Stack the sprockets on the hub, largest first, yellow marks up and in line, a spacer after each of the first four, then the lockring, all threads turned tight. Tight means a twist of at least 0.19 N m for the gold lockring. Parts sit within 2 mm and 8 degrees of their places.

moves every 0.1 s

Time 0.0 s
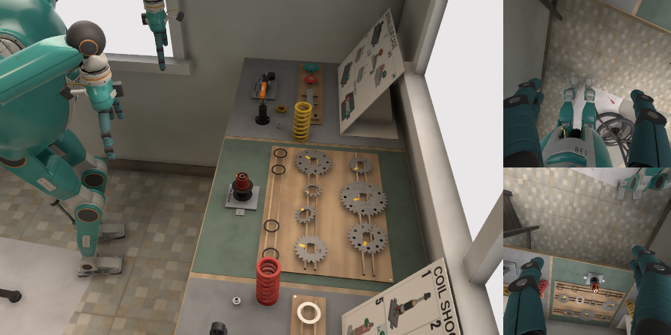C544 R419662451500600500485500599126t500425646i512574647m488574647e351628430 L427677568501600500516500401126t500575645i512426647m488426647e398623637

hold
L500495500
L500488500
L500476500
L500463500
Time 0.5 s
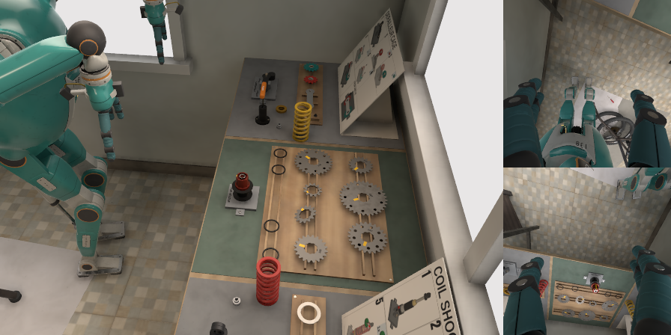C544 R419662451500600500485500599126t500425646i512574647m488574647e351628430 L427670568501600500516500401126t500575645i512426647m488426647e397621636

L500454500
L500450499
L500449500
L500449500e486469486
L500450500e483467484
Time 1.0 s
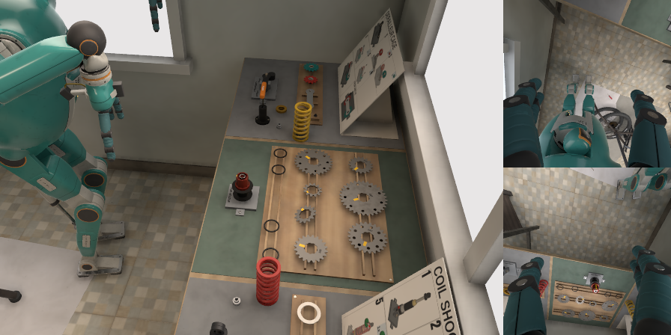C544 R419662451500600500485500599126t500425646i512574647m488574647e351628430 L427643568500600500516500401126t500575645i512426647m488426647e392608631

Re498496501 L500452500e481468482
L500460500e484476484
Re502505500 L501476500e491487487
L501484500e492490493
L501495500
